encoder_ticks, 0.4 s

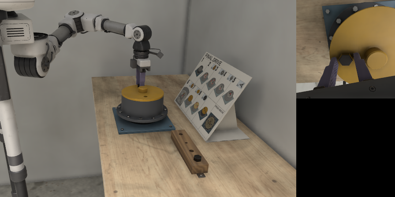R joints -49 109 86 114 71 86 -56, 673 -78 152, 0 1 -100, -16 -99 -1, 34. Torso joints 641. Base. Camera 67 -1140 574, 48 79 -37, 86 -51 4
1493,3286,3027,3343,2860,3029,1410,34,641,0,0,2048

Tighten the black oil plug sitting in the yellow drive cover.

1494,3284,3026,3344,2863,3031,814,34,640,0,0,2048
